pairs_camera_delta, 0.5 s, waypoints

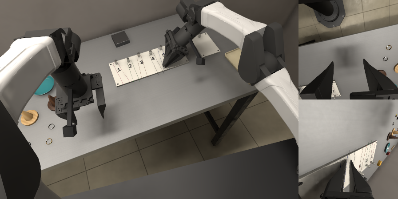R 64 -134 774, -64 51 57, -73 -19 -65, 10. L -172 54 575, 5 49 87, -97 23 -7, 75. Camera 627, -6 -50 -86

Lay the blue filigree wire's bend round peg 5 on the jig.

R: position x=+18 y=-10 z=-55 rotation rx=+3.5 ry=-1.0 rz=-0.5 grip=+9 | L: position x=+0 y=+0 z=+0 rotation rx=+0.1 ry=+0.0 rz=+0.0
